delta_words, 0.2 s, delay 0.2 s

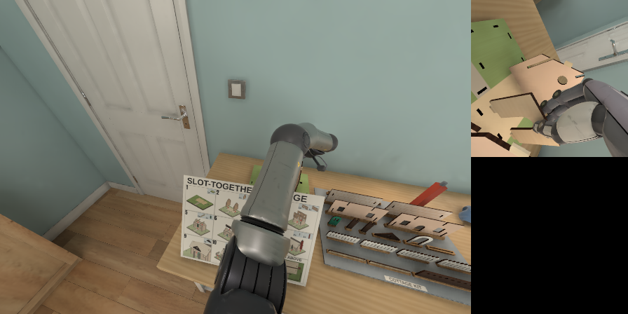R 249 508 539, 2 97 25, -97 -4 25, 0, tips 12 34 105, 21 46 105, 6 46 105, -9 36 47. Base. Head -75 40. Camera 630, 0 64 76, 100 0 0

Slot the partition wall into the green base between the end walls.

R down 5 cw 1 tipright 1t501511496i499496498m499494497r500500500 B500500500 E501500
